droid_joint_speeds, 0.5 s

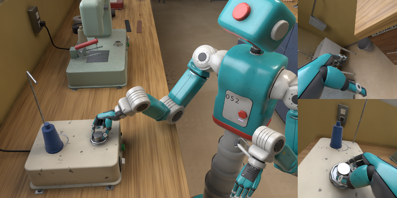R joints 36 12 4 106 -16 -88 75, 445 -264 105, 64 11 -76, 26 -96 7, 14, tips 9 14 82, 10 47 83, 4 30 42, -6 28 37, -14 27 34. L joints 9 19 -13 145 9 -108 24, 283 129 31, 0 0 -100, -100 0 0, 63, tips 10 8 81, 14 -69 82, 3 -70 83, -8 -70 80, -19 -69 68. Torso joints 383. Camera 740 209 650, -59 -53 -61, -67 75 -1

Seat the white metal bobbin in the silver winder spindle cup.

[0.05, 0.00, -0.01, 0.03, 0.00, -0.08, -0.03, 0.55, 0.000, -0.034, 0.002, -0.002, 0.031, 0.002, 0.000, -0.002, 0.010, 0.000, 0.000, 0.005, 0.000, -0.002, 0.006, 0.00, 0.00, 0.00, 0.00, 0.00, 0.00, 0.00, 0.00, 0.000, 0.000, 0.000, 0.000, 0.000, 0.000, 0.000, 0.000, 0.000, 0.000, 0.000, 0.000, 0.000, 0.000, 0.000, 0.000]
